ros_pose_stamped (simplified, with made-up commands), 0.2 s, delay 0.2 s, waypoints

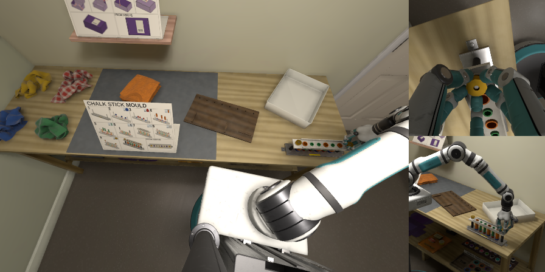R 482 -467 115, 0 0 -100, -49 87 0, 26, tips 0 -22 147, 19 -6 148, 12 17 148, -13 17 148, -20 -7 148. Base. Head 12 64. Camera 3 197 895, 43 9 -90, 21 -98 0
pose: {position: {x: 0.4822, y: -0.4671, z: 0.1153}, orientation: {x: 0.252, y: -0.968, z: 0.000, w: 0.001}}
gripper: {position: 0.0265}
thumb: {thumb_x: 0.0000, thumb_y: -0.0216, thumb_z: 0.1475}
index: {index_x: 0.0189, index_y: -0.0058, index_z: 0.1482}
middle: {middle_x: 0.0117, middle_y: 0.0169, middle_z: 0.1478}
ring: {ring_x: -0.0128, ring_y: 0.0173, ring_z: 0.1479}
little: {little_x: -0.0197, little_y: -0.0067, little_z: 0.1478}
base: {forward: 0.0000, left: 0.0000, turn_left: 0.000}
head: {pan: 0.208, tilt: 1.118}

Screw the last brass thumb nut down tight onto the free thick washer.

pose: {position: {x: 0.4819, y: -0.4664, z: 0.1142}, orientation: {x: 0.150, y: -0.989, z: -0.001, w: 0.001}}
gripper: {position: 0.0094}
thumb: {thumb_x: 0.0000, thumb_y: -0.0116, thumb_z: 0.1425}
index: {index_x: 0.0069, index_y: -0.0028, index_z: 0.1412}
middle: {middle_x: 0.0047, middle_y: 0.0059, middle_z: 0.1408}
ring: {ring_x: -0.0048, ring_y: 0.0063, ring_z: 0.1409}
little: {little_x: -0.0087, little_y: -0.0027, little_z: 0.1408}
base: {forward: 0.0000, left: -0.0003, turn_left: 0.000}
head: {pan: 0.207, tilt: 1.118}
